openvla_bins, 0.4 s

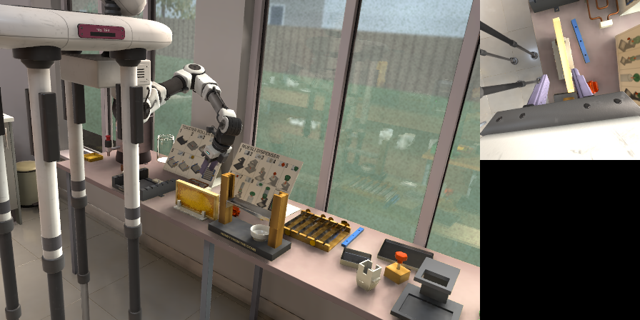R -128 36 1520, -43 71 56, 60 -24 76, 45. Base. Camera 733, 8 -95 -31

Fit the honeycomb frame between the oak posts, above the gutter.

96 154 173 126 126 132 104 128 128 128
